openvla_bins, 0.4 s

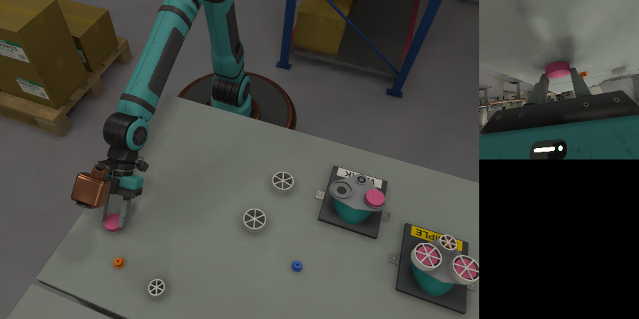R -317 150 958, -20 97 15, 96 22 -16, 42. Camera 884, 0 -59 -80

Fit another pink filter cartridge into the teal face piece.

144 116 115 127 126 125 76
